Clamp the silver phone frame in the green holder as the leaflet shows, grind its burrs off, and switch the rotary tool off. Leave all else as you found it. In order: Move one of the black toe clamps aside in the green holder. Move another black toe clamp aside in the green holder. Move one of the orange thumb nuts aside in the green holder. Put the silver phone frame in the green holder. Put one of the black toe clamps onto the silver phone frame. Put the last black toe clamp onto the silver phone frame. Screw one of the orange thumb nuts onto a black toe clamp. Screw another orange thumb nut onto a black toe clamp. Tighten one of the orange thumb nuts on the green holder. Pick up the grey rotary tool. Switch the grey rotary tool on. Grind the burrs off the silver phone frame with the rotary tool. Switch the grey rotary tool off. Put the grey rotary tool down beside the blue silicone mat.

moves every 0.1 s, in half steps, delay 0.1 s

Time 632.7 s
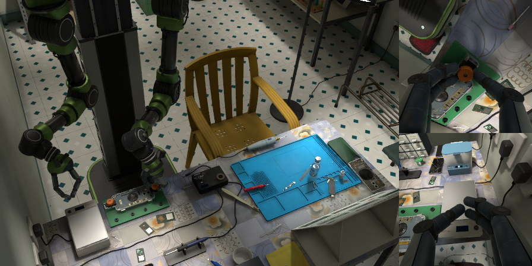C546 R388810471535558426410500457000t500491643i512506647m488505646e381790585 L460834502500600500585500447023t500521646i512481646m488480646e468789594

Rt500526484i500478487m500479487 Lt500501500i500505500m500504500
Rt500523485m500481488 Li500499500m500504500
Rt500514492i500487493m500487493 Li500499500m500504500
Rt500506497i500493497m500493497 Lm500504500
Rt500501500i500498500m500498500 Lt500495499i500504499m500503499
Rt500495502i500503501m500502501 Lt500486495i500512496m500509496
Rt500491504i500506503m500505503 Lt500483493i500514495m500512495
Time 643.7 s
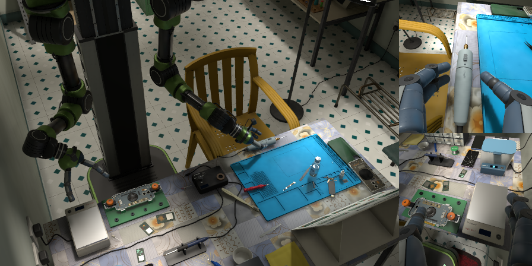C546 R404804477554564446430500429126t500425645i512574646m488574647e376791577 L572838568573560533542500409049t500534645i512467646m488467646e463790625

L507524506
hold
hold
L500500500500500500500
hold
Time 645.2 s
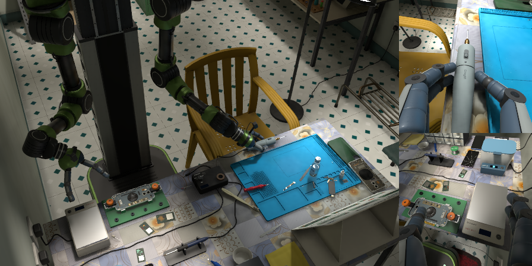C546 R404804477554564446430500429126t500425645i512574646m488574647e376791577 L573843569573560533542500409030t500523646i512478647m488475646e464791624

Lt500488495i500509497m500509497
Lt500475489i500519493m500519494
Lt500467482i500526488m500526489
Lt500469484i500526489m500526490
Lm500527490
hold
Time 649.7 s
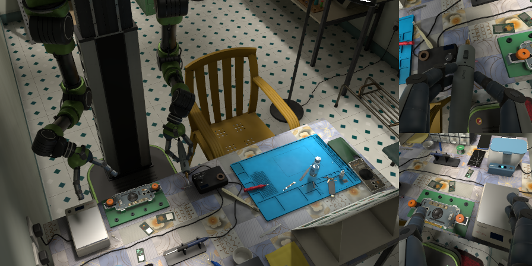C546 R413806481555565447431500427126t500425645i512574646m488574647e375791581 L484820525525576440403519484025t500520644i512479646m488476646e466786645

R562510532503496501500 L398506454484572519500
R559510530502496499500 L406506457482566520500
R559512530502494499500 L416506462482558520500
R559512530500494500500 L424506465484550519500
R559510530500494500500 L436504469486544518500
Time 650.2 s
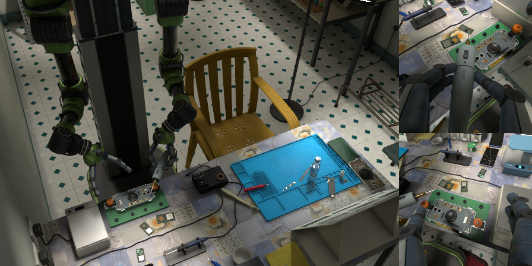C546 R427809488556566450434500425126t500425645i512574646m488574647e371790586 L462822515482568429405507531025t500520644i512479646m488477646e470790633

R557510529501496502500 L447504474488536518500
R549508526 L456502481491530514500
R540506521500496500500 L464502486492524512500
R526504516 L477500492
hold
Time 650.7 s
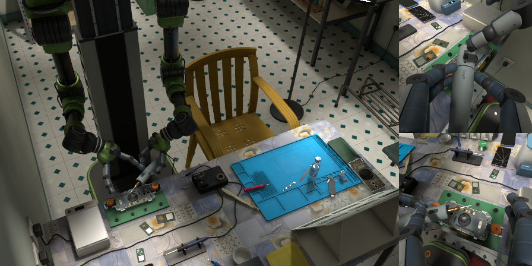C546 R436811492557567452435500424126t500425645i512574646m488574647e368789587 L453822511462560430413502549025t500520644i512479646m488476646e471791626

hold
hold
hold
hold
hold
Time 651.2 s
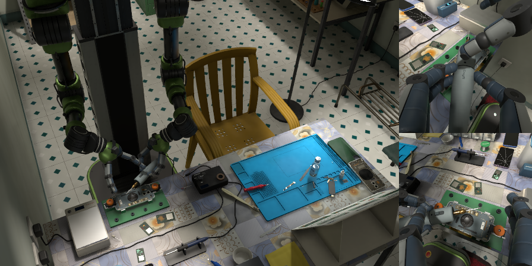C546 R437811493557566452436500423126t500425645i512574646m488574647e368789587 L452822511460560430414501551025t500520644i512479646m488476646e472791625

hold
hold
R499510503
R500520504
R500526504
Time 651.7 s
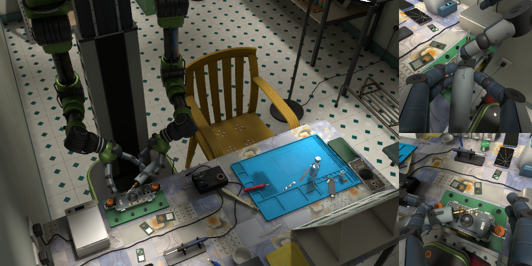C546 R437812493557566452436500423126t500425645i512574646m488574647e368789587 L452822511460560430414501550025t500520644i512479646m488476646e472791625

R499526503
R498522501
R498518501
R497510497
R493504494
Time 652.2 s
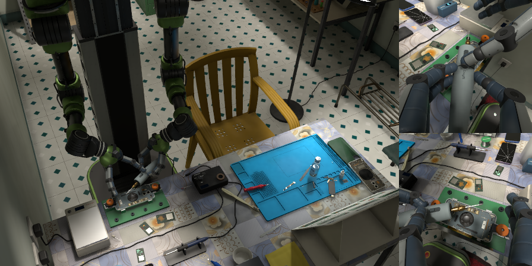C546 R437817493557566452436500423126t500425645i512574646m488574647e368789588 L452822511460560430414501550025t500520644i512479646m488476646e472791625

R492500490 Lt500472488i500527487
R492498490
R492498490t500501501
R493498492
R493498492t500503501
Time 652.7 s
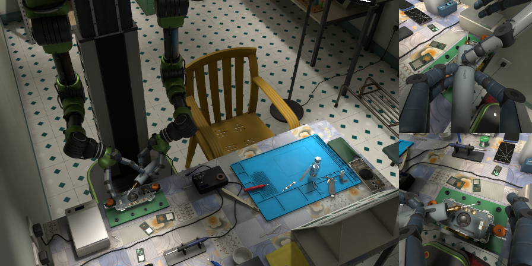C546 R436817491558566452436500423126t500423645i512574646m488574647e369789587 L452822510460560430414501550025t500521645i512480645m488478645e472791625

R493498494
Rt500503501
hold
R501492504
R502482506
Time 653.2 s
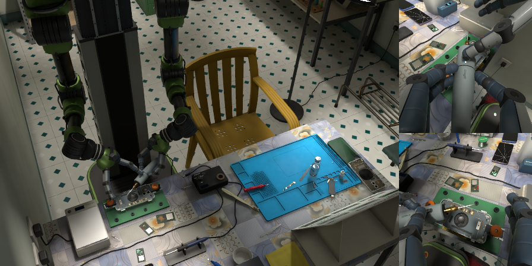C546 R435817490557566452436500423126t500424645i512574646m488574647e369790586 L452822510460560430414501550025t500521645i512480645m488478645e472791625

R503470507 Lt500470486i500525489
R503462507t500500501
R502468506t500499500
hold
hold
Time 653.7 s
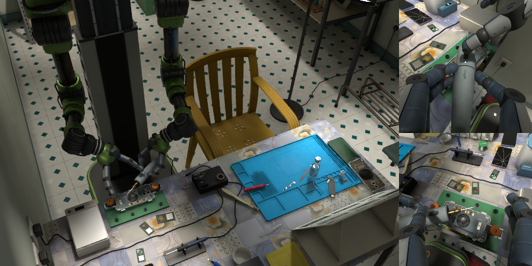C546 R435811491557567452436500423126t500425646i512574646m488574647e369790586 L452822511460560430414501550025t500521645i512480645m488478645e472791625

hold
hold
hold
hold
hold
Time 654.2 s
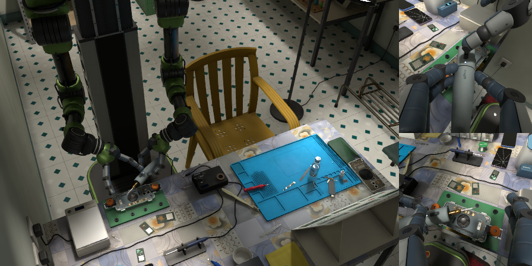C546 R435811491557566452436500423126t500425646i512574646m488574647e369790586 L452822511460560430414501550025t500521645i512480645m488478645e472791625

hold
L492508524498492501500
L487516548497484499500
L478526575497474497500
L476528587496470495500
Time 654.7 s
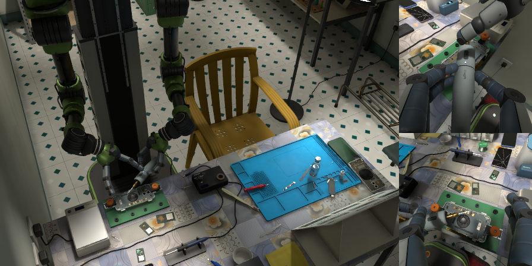C546 R435811491557566452436500423126t500425646i512574646m488574647e369790586 L451824514464559428411501546025t500521645i512480645m488478645e471790629

L475528589497470497500
L477528584497472497500
L482532569497476497500
L487536555497480497500
L493538533
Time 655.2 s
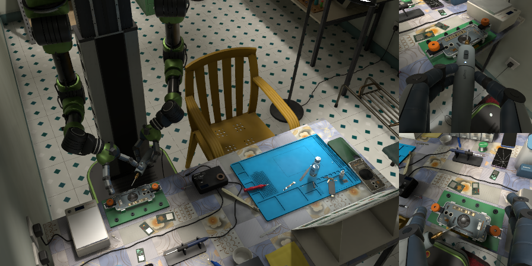C546 R435811491557566452436500423126t500425646i512574646m488574647e369790586 L446831531481558421404505526025t500521645i512480645m488478645e474782656

L496536517
R498500501 L498526507
hold
hold
hold
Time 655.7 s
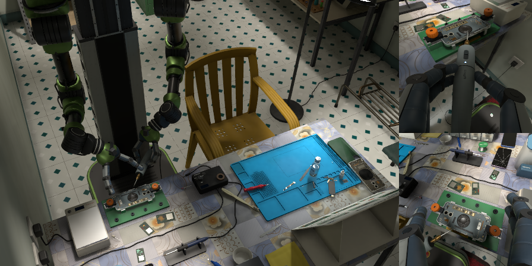C546 R435811491557566452436500423126t500425646i512574646m488574647e369790586 L446836533484558420403505524025t500521645i512480645m488478645e475781657

hold
hold
hold
L499500498
hold
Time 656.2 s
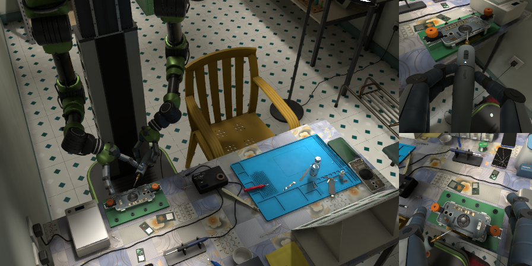C546 R435811491557566452436500423126t500425646i512574646m488574647e369790586 L446836534484558420403505524025t500521645i512480645m488478645e475781657

hold
hold
hold
hold
hold
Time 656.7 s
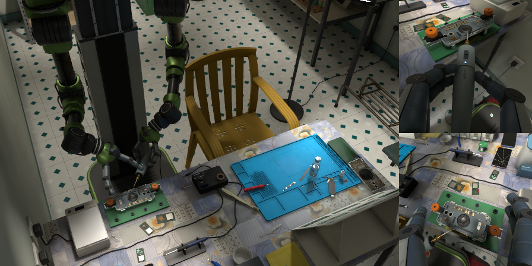C546 R435811491557566452436500423126t500425646i512574646m488574647e369790586 L446836533484558420403505524025t500521645i512480645m488478645e475782657

hold
L501504502
L501510502501500497500
L501516502
L501516502
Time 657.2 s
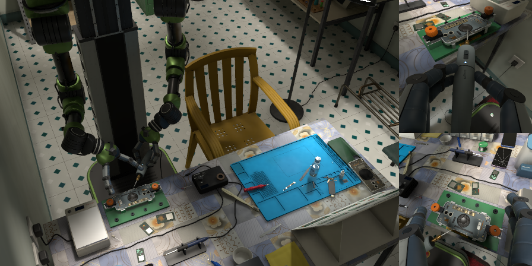C546 R435811491557566452436500423126t500425646i512574646m488574647e369790586 L446837533484558420403506524025t500521645i512480645m488478645e475782657

L501516502
L501514502
L498510501
hold
hold
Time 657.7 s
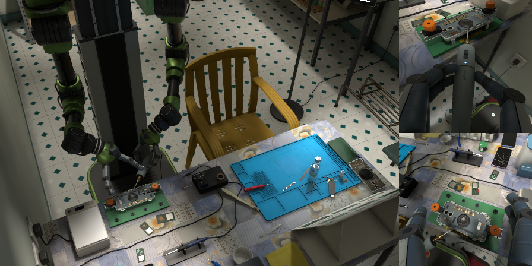C546 R435811491557566452436500423126t500425646i512574646m488574647e369790586 L446840533484558420403506524025t500521645i512480645m488478646e475782656

hold
hold
L497500499
hold
hold
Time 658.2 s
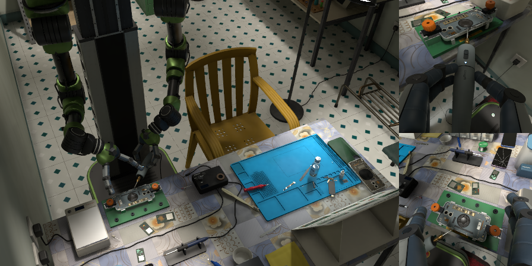C546 R435811491557566452436500423126t500425646i512574646m488574647e369790586 L446841533484558420403506524025t500521645i512480645m488478646e476782656

hold
L498500501
hold
L497498499
L497498499
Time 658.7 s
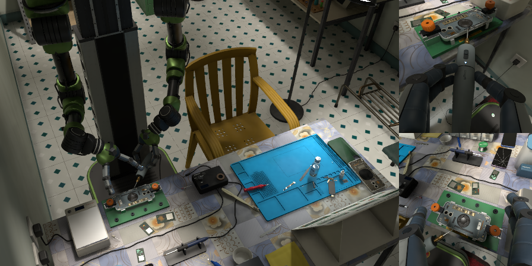C546 R435811491557566452436500423126t500425646i512574646m488574647e369790586 L446841533484558420403506524025t500521645i512480645m488478646e476782656

hold
L498500501
L498500501i500524490m500527488
hold
L497500499
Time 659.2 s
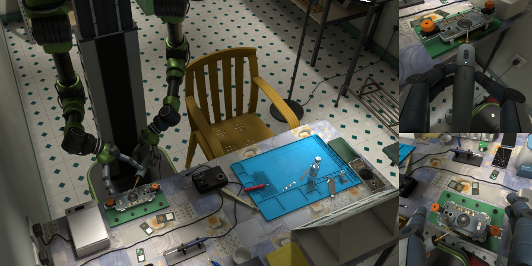C546 R435811491557566452436500423126t500425646i512574646m488574647e369790586 L445841533484558420403506524025t500521645i512480645m488478645e476782656

hold
hold
hold
L498498501
hold
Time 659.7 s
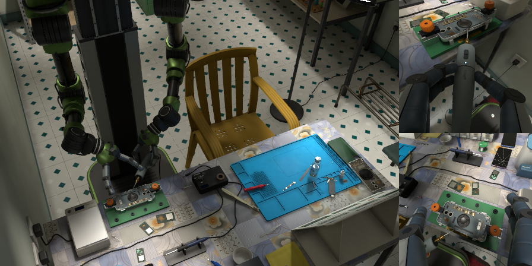C546 R435811491557566452436500423126t500425646i512574646m488574647e369790586 L445841533484558420403506524025t500521645i512480645m488478645e476782655

L497500499
L497500499
hold
hold
L498500501
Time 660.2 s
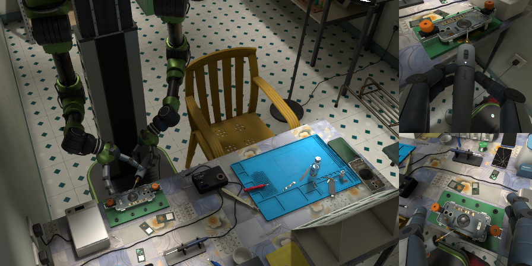C546 R435811491557566452436500423126t500425646i512574646m488574647e369790586 L445841533484558420403506524025t500521645i512480645m488478645e477782655

hold
L496500501
hold
L497498499
L497498499
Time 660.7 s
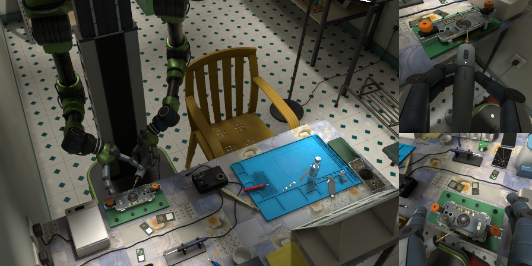C546 R435811491557566452436500423126t500425646i512574646m488574647e369790586 L445841533484558420403506524025t500521645i512480645m488478645e477782655

hold
hold
L498500501
hold
L498500501
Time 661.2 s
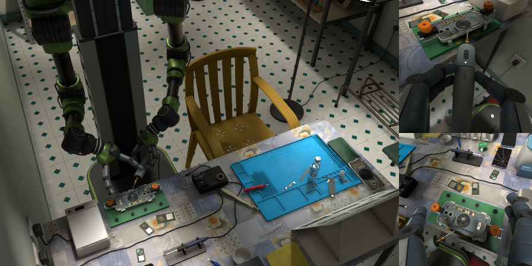C546 R435811491557566452436500423126t500425646i512574646m488574647e369790586 L444841532484558420403506524025t500521645i512480645m488478645e477782655

hold
hold
hold
hold
hold
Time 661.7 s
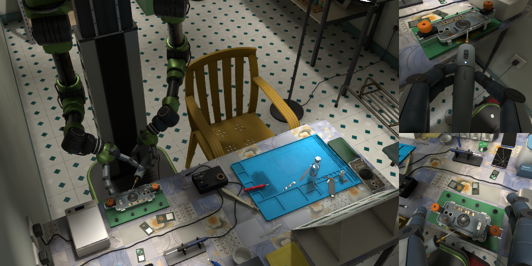C546 R435811491557566452436500423126t500425646i512574646m488574647e369790586 L444841532484558420403506524025t500521645i512480645m488478645e477783655

hold
hold
hold
L498500501
hold
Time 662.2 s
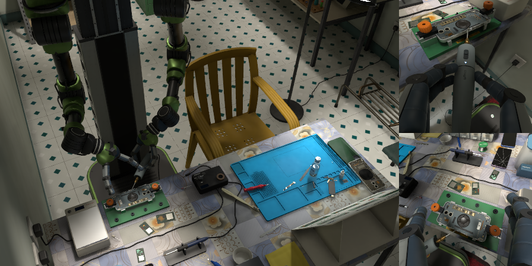C546 R435811491557566452436500423126t500425646i512574646m488574647e369790586 L444841532484558420403506524025t500521645i512480645m488478645e477783655

hold
L497500499
hold
hold
L498498501
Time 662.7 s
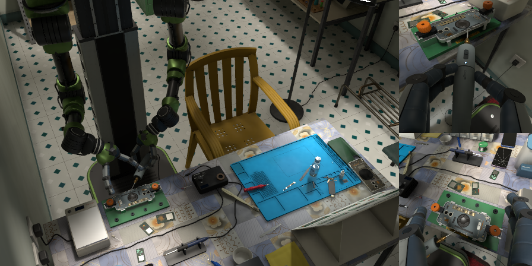C546 R435811491557566452436500423126t500425646i512574646m488574647e369790586 L444841532484558420403506524025t500521645i512480645m488478645e478783655

hold
L498500501
L498500501
L497500499
hold
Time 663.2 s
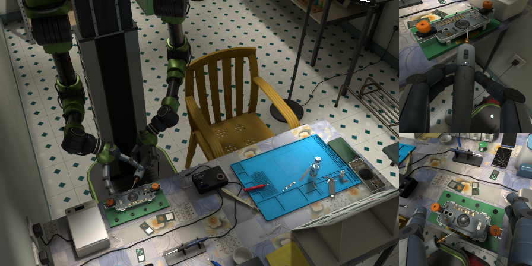C546 R435811491557566452436500423126t500425646i512574646m488574647e369790586 L444841532484558420403506524025t500521645i512480645m488478645e478783655

hold
L498500501
hold
L498500501
L497500499
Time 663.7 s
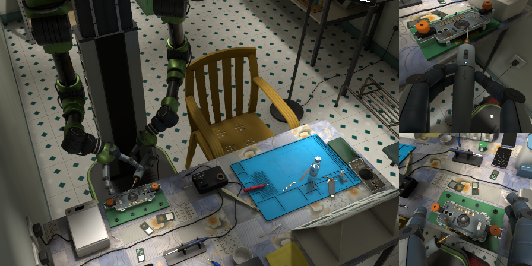C546 R435811491557566452436500423126t500425646i512574646m488574647e369790586 L443841532484558420403506524025t500521645i512480645m488478645e478783654

hold
hold
L498500501502500499500
hold
L498498501
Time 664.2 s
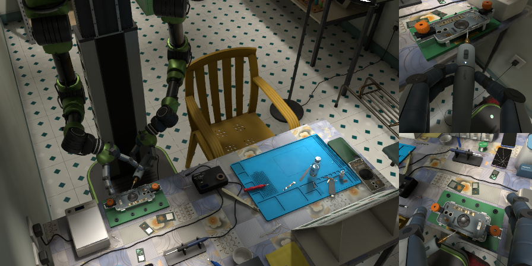C546 R435811491557566452436500423126t500425646i512574646m488574647e369790586 L443841532484558420403506524025t500521645i512480645m488478646e478783654

L497498499
Li500523491m500527487
L497500499
hold
L498500501
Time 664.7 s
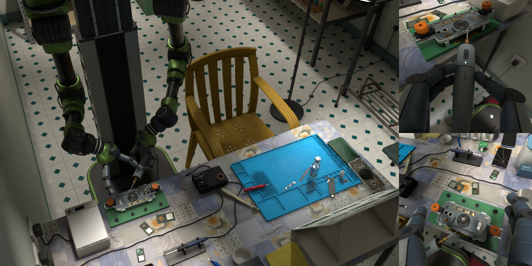C546 R435811491557566452436500423126t500425646i512574646m488574647e369790586 L443841531484559420403506524025t500521645i512480645m488478645e479783654

L498500501
hold
L498500501
hold
L496500500
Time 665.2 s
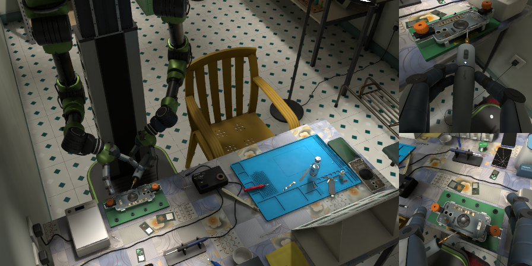C546 R435811491557566452436500423126t500425646i512574646m488574647e369790586 L442841531484559420403506524025t500521645i512480645m488478645e479783654

hold
hold
hold
hold
L497498499
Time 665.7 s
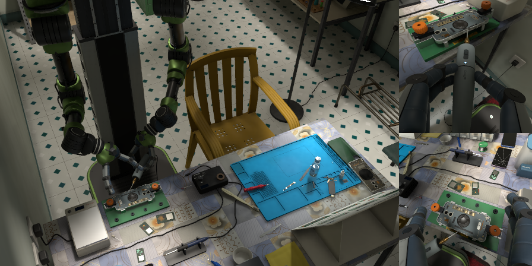C546 R435811491557566452436500423126t500425646i512574646m488574647e369790586 L442841531484559420403506524025t500521645i512480645m488478645e479783653

hold
hold
L498500501
L498500501
hold
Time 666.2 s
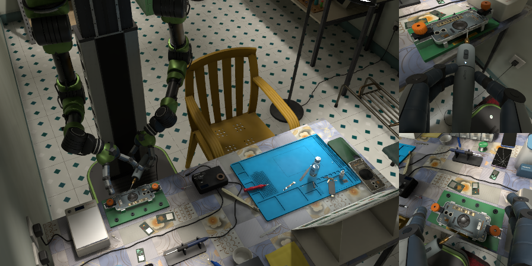C546 R435811491557566452436500423126t500425646i512574646m488574647e369790586 L442841531484559420403506524025t500521645i512480645m488478645e479783653

L497500499
hold
hold
hold
hold
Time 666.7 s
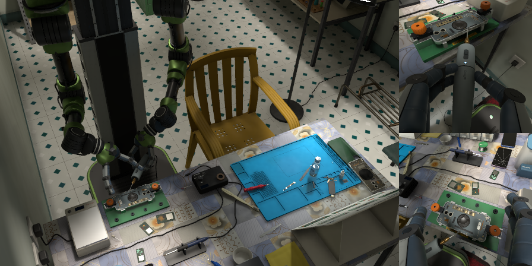C546 R435811491557566452436500423126t500425646i512574646m488574647e369790586 L441841531484559420403506524025t500521645i512480645m488478645e480783653

hold
hold
hold
hold
hold
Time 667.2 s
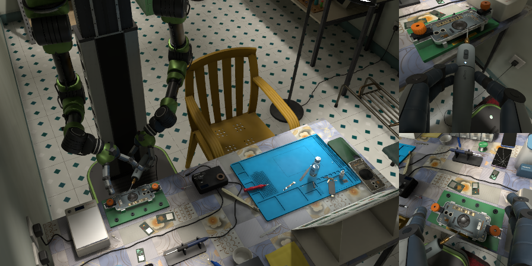C546 R435811491557566452436500423126t500425646i512574646m488574647e369790586 L441841531484559420403506524025t500521645i512480645m488478645e480783653

L498500501
L497500503
hold
L496500501
hold
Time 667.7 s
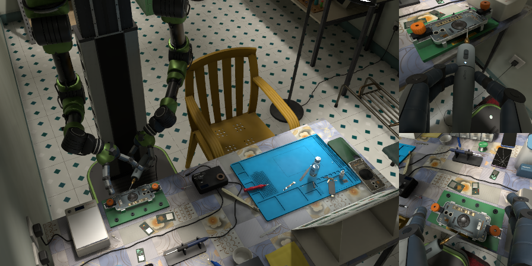C546 R435811491557566452436500423126t500425646i512574646m488574647e369790586 L441841531484559420403506524025t500521645i512480645m488478645e480783653

hold
hold
hold
L497500499
hold
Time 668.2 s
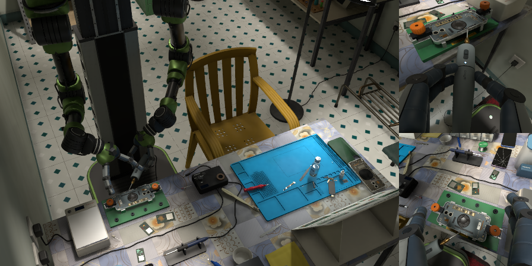C546 R435811491557566452436500423126t500425646i512574646m488574647e369790586 L441841531484559420403506524025t500521645i512480645m488478645e480783653

hold
hold
L498498501
hold
L497498499
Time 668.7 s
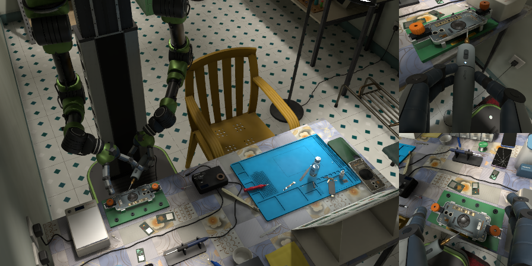C546 R435811491557566452436500423126t500425646i512574646m488574647e369790586 L441841531484559420403506524025t500521645i512480645m488478645e480783653

L497500499
hold
hold
L498500501
L498498501
